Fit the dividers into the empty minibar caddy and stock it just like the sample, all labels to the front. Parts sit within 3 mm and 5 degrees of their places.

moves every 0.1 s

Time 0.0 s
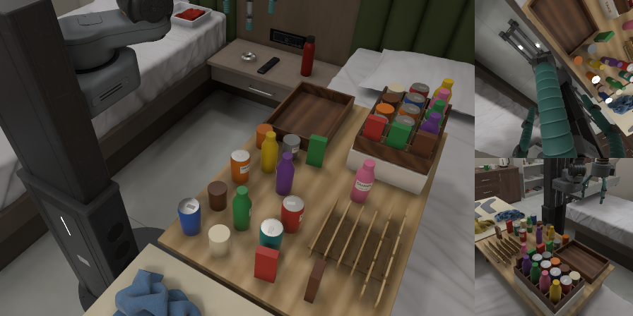C543 R508607503500600500585500448128e461511475

hold
B500500498
B501500493
B502500487
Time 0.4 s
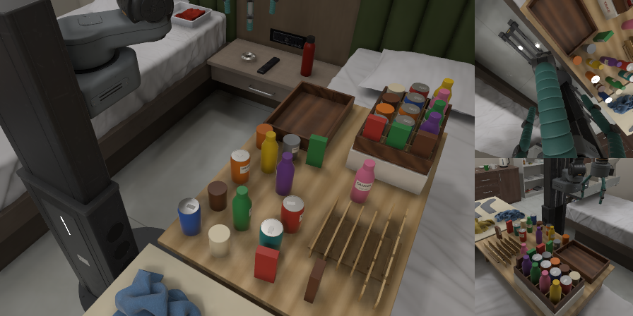C543 R509606502500600500585500447128e461511475

B503500480
B504500473
B505500466
B506500460
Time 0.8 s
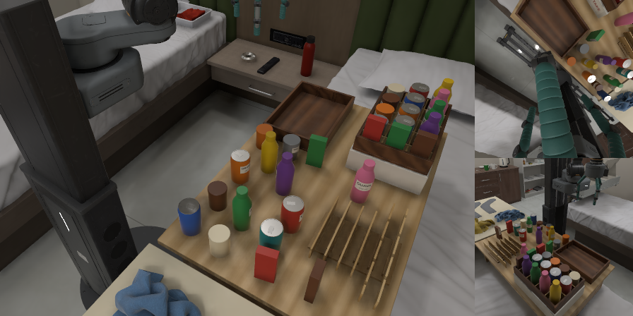C543 R515607494500600500580500439128e465511472

B508501454
B509501449
B510501444
B510502439
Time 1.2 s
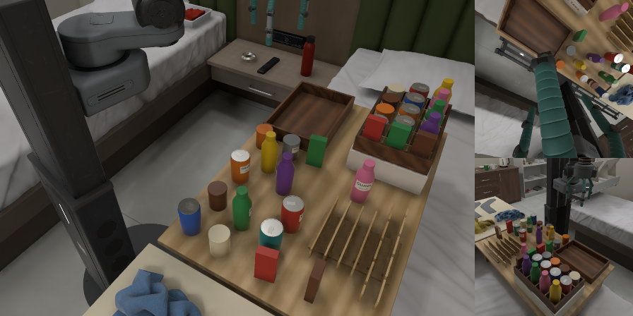C543 R525607478500600500569500427128e471511465

B511503434
B513504430
B514505427
B514506424
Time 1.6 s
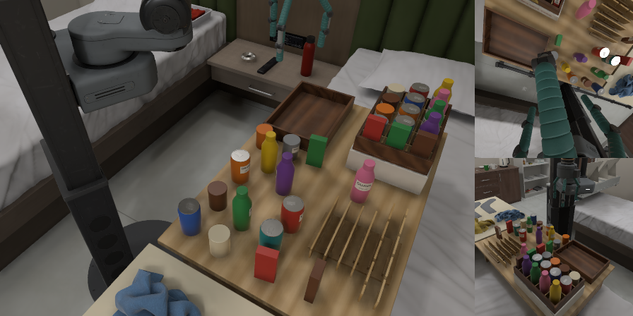C543 R532607457500600500551500414128e477511456

B514506421
B514507418
B514509417
B514511416
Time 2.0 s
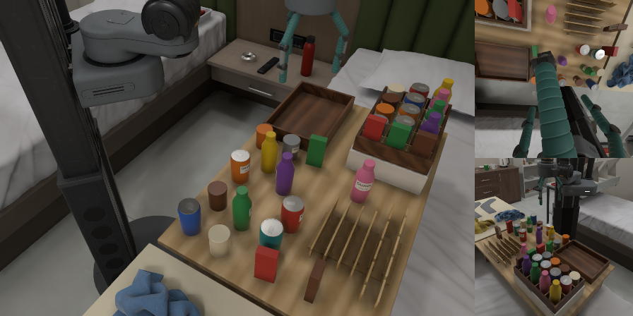C543 R534607432500600500529500404128e481511445

B514512416
B513512416
B512512417
B510513418
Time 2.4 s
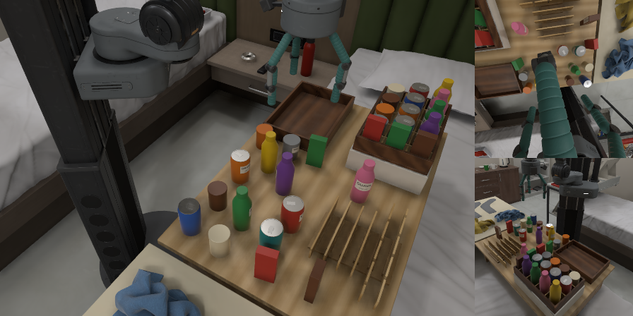C543 R529607409500600500503500400128e480511434

B509513420
B509513422
B507513425
B506513428
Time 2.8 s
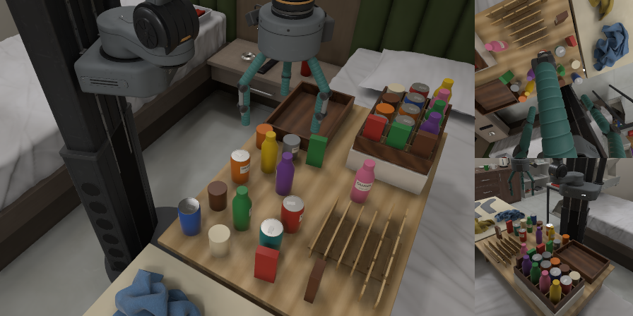C543 R517607390500600500480500402128e476511426

B505512432
B503511437
B502510442
B503509446
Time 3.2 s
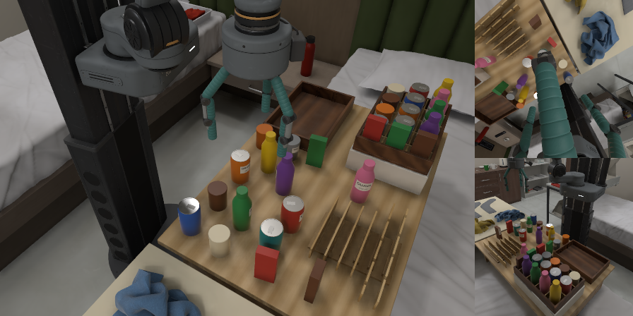C543 R503606377500600500462500408128e469511420

B502508451
B500507457
B501505464
B501504470
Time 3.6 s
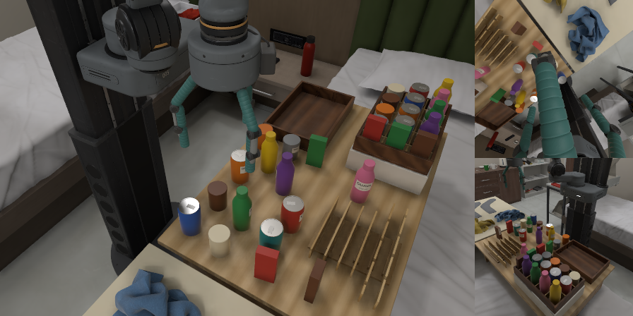C543 R493606370500600500450500413128e464511417

B500504477
B500503483
B500501490
hold
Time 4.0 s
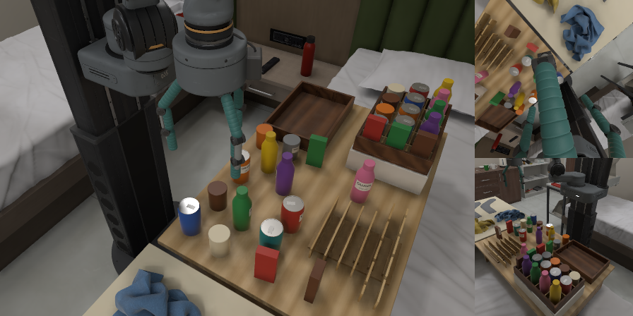C543 R488606368500600500447500415128e462511416

hold
hold
hold
hold
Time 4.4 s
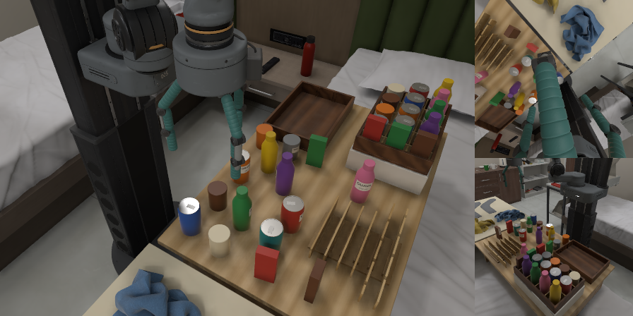C543 R489607368500600500447500415128e462511416

hold
R500501500
R500505500e500505500
R500513500e500514500
R500521500e500520500
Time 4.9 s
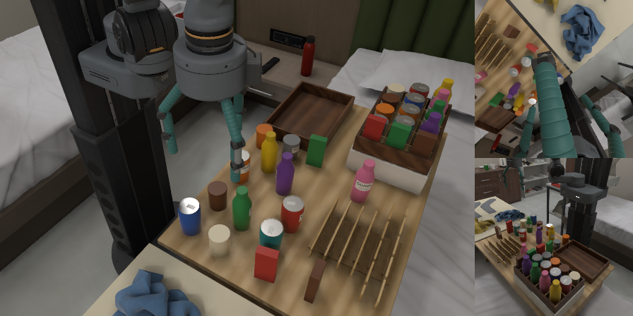C543 R489609368500600500447500415128e462513416

R500526500e501522499
R500525500e501521499
R500522500e500520499
R500519500e500520500
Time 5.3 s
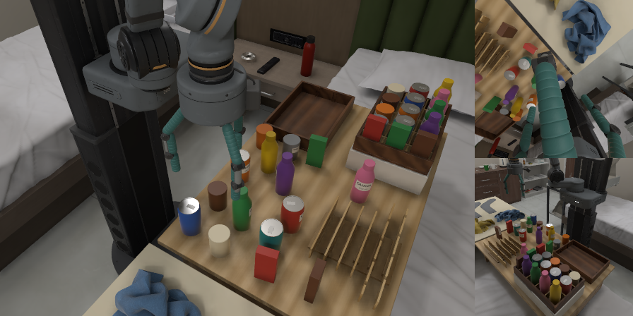C543 R489620368500600500447500415128e462523415

R500517500e499520501
R500511500e498518502
hold
hold
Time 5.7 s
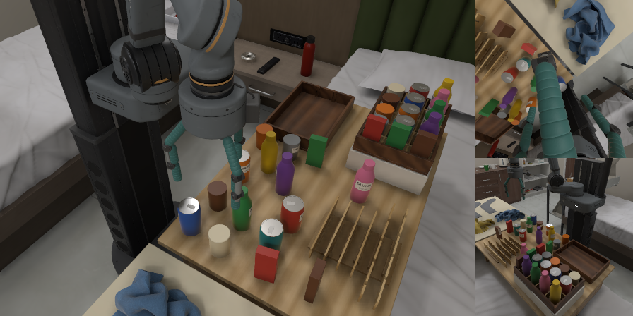C543 R489625368500600500447500415128e461529416

hold
hold
hold
R511503500500494500493
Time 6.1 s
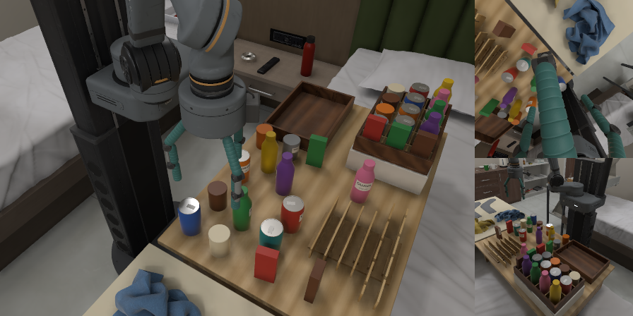C543 R489625368500600500447500415128e461529416

R524507501500488500482
R536514501500482500500
R543520500499478500478
R545522500499477499500
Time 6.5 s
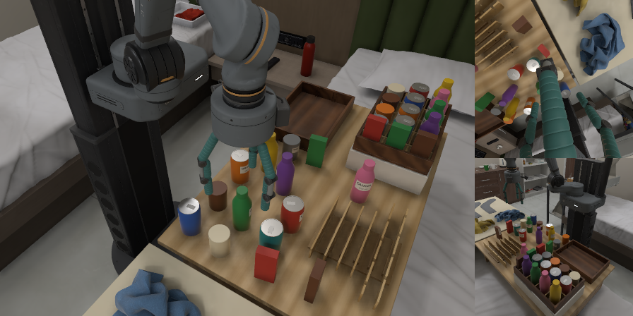C543 R503631368499600500470500405104e471532411

R545522500500477499484
R545523500499477499500
R545524500499477499481
R546523500499477498500
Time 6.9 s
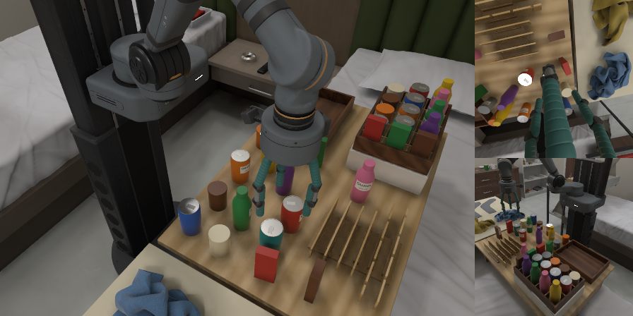C543 R522641368500600500504500400082e486539405

R545523500499476498484
R545523500499476499500
R546523500499477499482
R546523500499477498500
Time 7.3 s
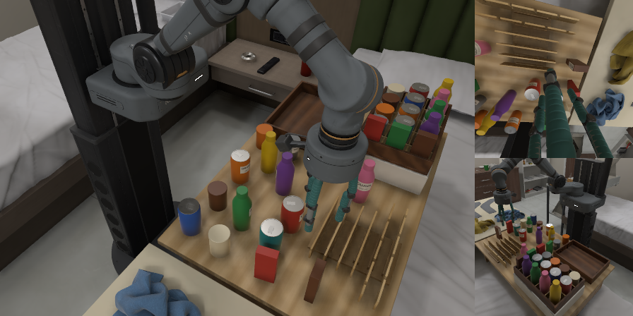C543 R542651368500600500539500408061e501550401

R545523500499477498482
R545523499499477498500
R545523499499477499482
R545524499498477499500
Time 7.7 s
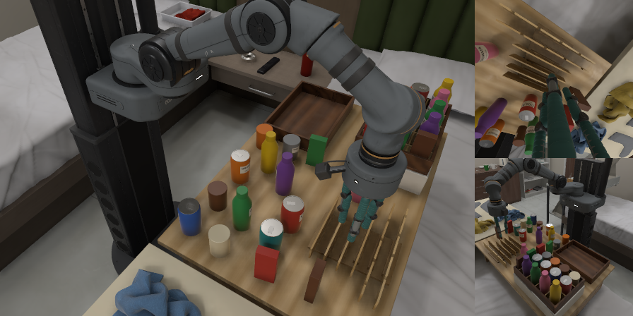C543 R561661368501600500568499427036e516566400

R543524499498478498492
R535522499499482498500
R525517498499488499500
R513510498499494499500
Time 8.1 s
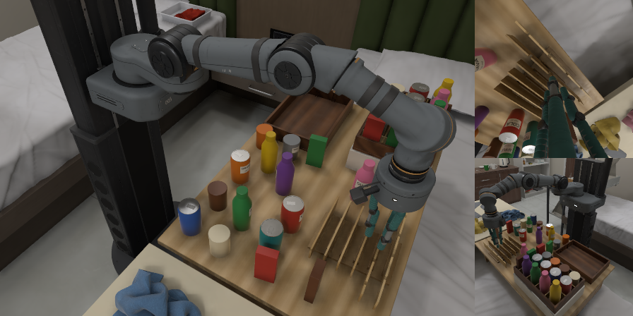C543 R576671368501600499585498448028e527587401

hold
hold
hold
hold
